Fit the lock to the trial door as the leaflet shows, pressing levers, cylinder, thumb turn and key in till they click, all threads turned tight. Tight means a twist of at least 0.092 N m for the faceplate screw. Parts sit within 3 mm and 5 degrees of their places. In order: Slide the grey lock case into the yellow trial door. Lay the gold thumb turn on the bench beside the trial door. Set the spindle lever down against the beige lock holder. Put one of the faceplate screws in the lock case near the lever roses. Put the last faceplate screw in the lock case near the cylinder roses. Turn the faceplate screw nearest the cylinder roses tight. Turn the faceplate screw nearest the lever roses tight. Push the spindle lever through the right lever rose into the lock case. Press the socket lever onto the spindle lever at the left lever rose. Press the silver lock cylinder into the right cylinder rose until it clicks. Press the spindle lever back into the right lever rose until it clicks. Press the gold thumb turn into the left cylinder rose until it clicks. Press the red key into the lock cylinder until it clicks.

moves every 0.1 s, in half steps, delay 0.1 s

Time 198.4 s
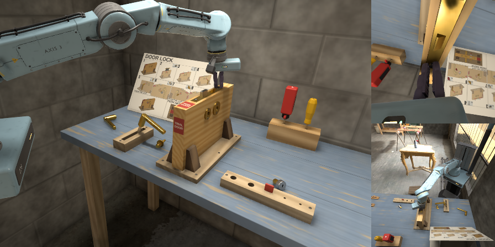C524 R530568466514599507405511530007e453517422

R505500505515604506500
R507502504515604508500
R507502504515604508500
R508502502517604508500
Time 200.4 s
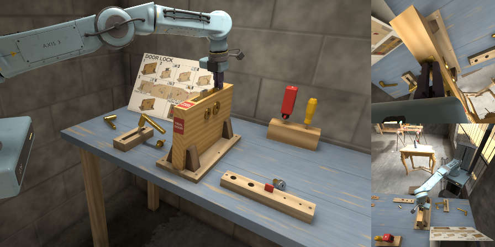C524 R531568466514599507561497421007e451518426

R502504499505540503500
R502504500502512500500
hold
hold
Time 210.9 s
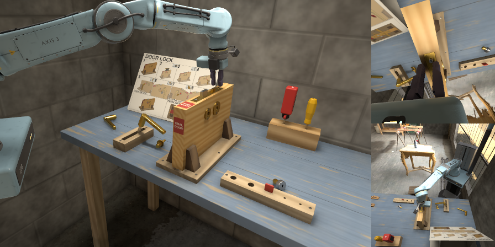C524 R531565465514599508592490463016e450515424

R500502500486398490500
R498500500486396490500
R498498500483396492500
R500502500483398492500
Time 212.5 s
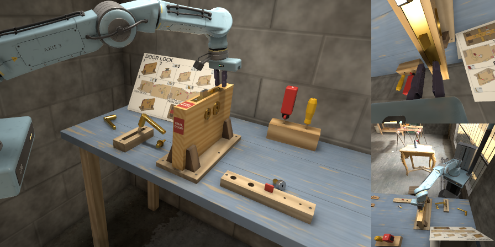C524 R531566465514599507411509544016e452515420

R500500500486402490500
R502502500487404493500
R500498500487402493500
R500500500485400492500
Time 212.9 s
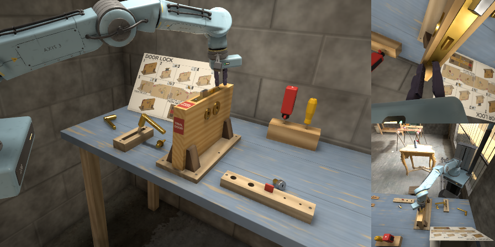C524 R531565465514599508405516472016e453515419

R500498500486402490500
R500500500487404493500
R500500498485404492500
R500500500485402492500
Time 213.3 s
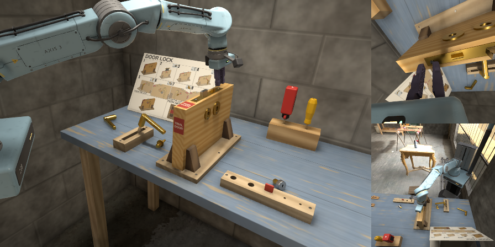C524 R531565465514599507451513414016e453515419

R500502500491428494500
R502506499497468497500
R502510499
R500516500
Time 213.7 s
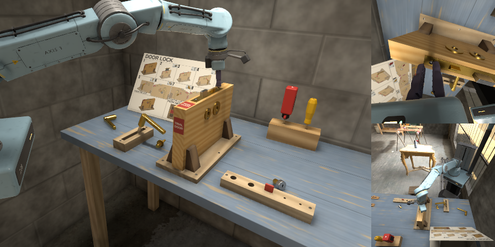C524 R531566464514599508491509401016e454515418

R500516502
R501506504
R501502506
hold
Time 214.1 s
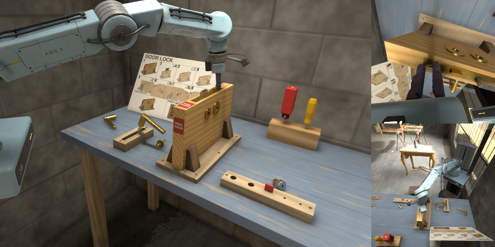C524 R531568465514599507491509401016e454516418

hold
R499500504500500500484
hold
hold
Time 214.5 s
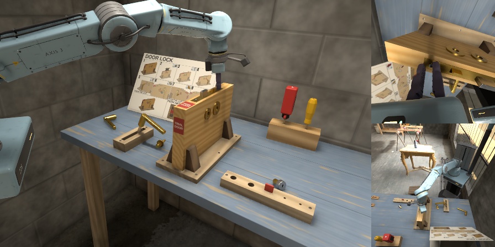C524 R531568465514599507491508401009e454517418

hold
hold
hold
R499500504501508502500
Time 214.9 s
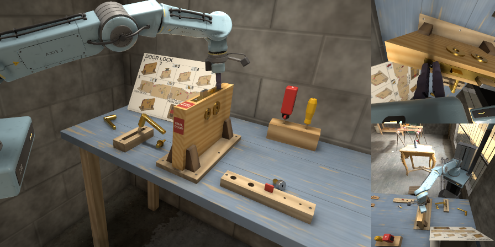C524 R531568465514599507491508401007e454517418

R499500504507544504500
R497502503513580507500
R497502503515596508500e490492514
R499502504515600508500e486492523
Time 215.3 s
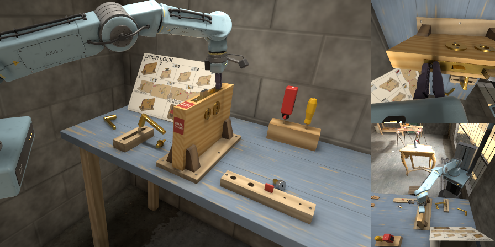C524 R531568465514599507461512409007e454517419

R499502504515600508500
R501502504515600508500
R501502504515602508500
R503502505515604508500
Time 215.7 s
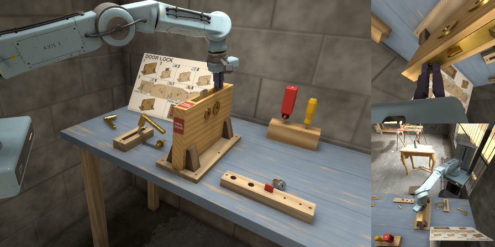C524 R530568466513599507405515471007e452516423

R503500505515602508500
R505500505513602507500
R505500503515604506500
R505500503515604506500
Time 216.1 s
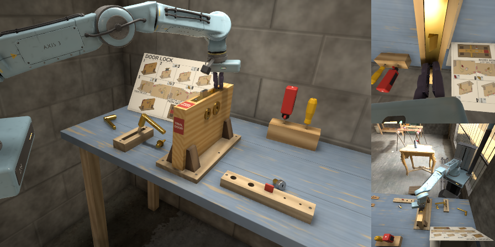C524 R530568467513599507412508546007e451517425

R508500502515604508500
R508500500513602507500
R509500498513602507500
R507502498515602508500
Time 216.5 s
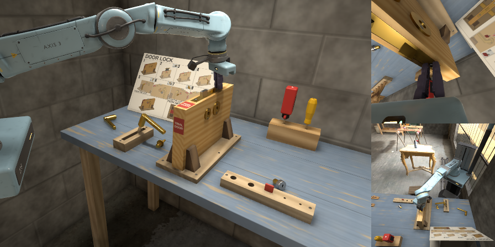C524 R530568467514599507469498595007e451519426

R507502496515604508500
R506502493515604508500
R504502493515602508500
R502502492515604508500
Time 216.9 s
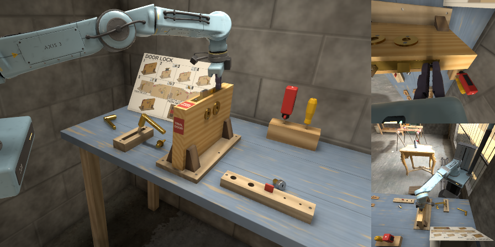C524 R531568467514599507544487589007e451519427

R500502492514604510500
R498502493514604510500
R498502493514604510500
R497502495514604510500
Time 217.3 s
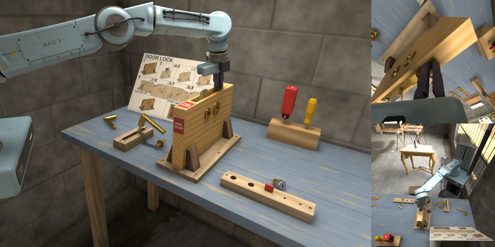C524 R532568467515599508593483532007e450518428

R497502497516604512500
R500504498514602510500
R504510501515604508500
R502506500515604508500
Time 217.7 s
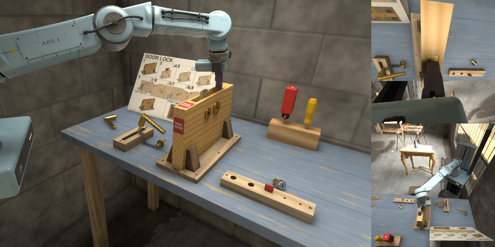C524 R531568466513599507593490465000e450519428

R501506502515602508500
R502506500511578507500
R501506502505536503500
hold
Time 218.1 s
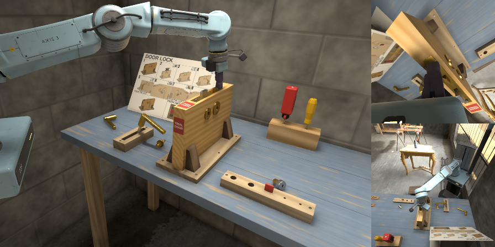C524 R531568466514599507548500412000e449519429

hold
R500502500500500500500
hold
hold
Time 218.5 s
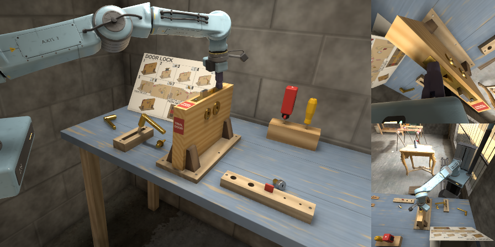C524 R531568466514599507543501410000e449519429

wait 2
R502502500500500500510
hold
R500502500
R500502502500498500500
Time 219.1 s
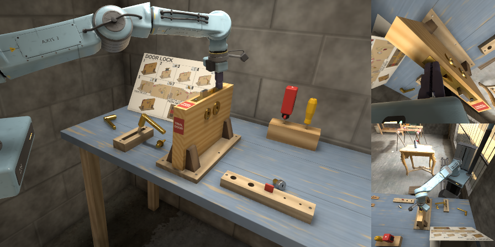C524 R531568466514599507543501410009e449519429

R500500502
R500486500
R498468500
R499470498
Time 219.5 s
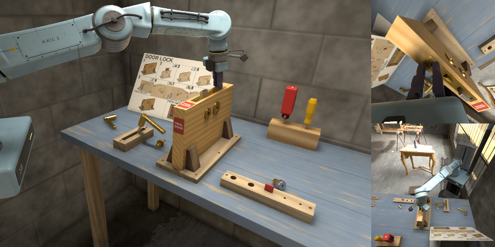C524 R531566466514599507544501410016e449518429

R499488498
hold
hold
R500498500
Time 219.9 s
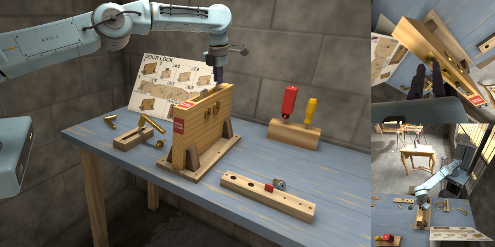C524 R531563466514599507544501410016e449518429

R500498500
R499492498
R499484498498492500500
R499488498495456497500
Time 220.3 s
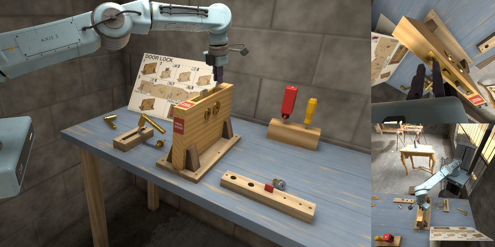C524 R530562466514599507544500410016e449517428

R500496498489418493500
R500500500485402492500
R500500500485398492500
R500502500485398492500
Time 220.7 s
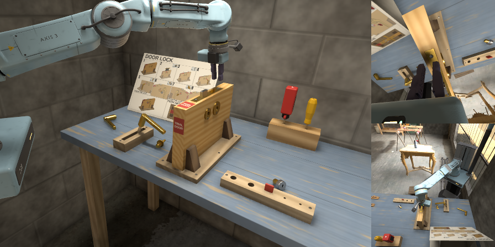C524 R530561466514599507587491451016e450517427

R498500500485398492500
R498500501485398492500
R500500500485398492500
R500500500486398490500
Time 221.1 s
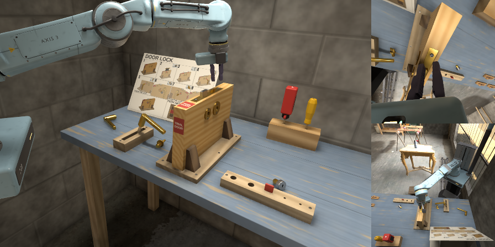C524 R530561465514599507595485526016e450516426

R500502500485398492500
R498500501485398492500
R500502500485398492500
R498498500485398492500
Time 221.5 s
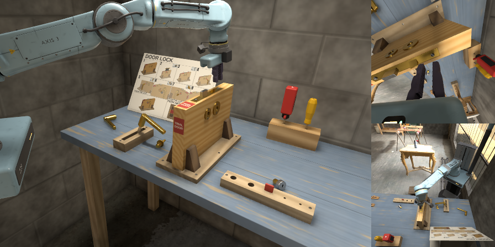C524 R530561465514599507549487586016e450516426

R500500500486396490500
R500500500486398490500
R500498500485396492500
R500500500485396492500
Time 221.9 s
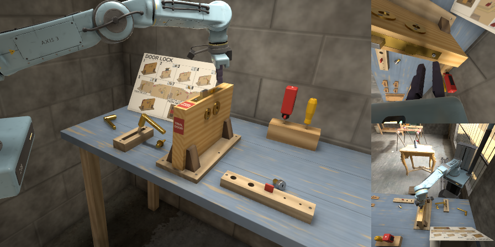C524 R530560465514599507474497596016e451515425

R502502500485398492500
R500498502488400491500
R500500502488398491500
R500500500486398490500
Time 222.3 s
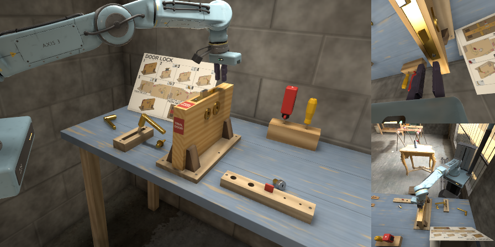C524 R530561465514599508414508551016e451515424

R500500500485400492500
R500500500485402492500
R500498500487402493500
R500498502487402493500
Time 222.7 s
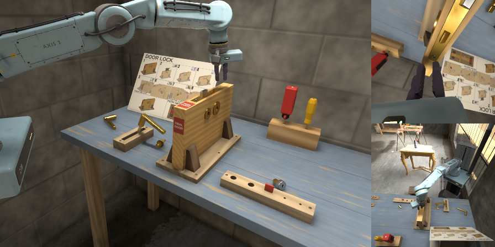C524 R530561465514599507402514486016e451515423

R501502502486400490500e507500487
R500502502486396490500
R500496500486392490500e512502478
R500498502485396492500
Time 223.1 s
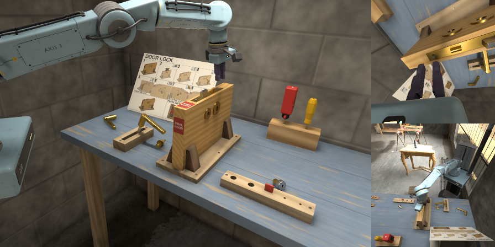C524 R530561465514599507440514422016e452515421

R502510499489414493500e516512477
R501534496494454499500e516512475
R501542496e513510482
R500534500e506506491
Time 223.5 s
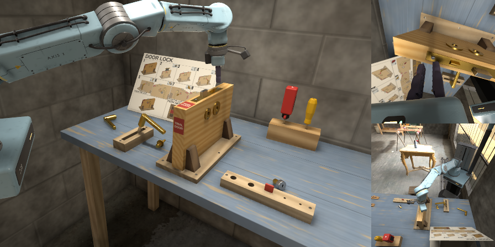C524 R531565465513599507492508401016e456518416

R500518502e503506497
R501508504
R501506506
hold
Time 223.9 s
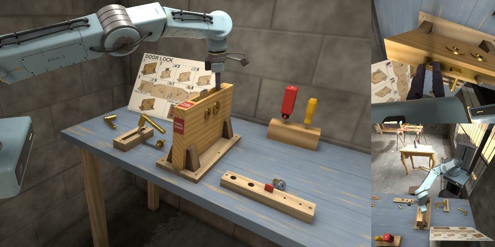C524 R530568465513599507491508401016e456519416

hold
R501506504500500500484
hold
hold
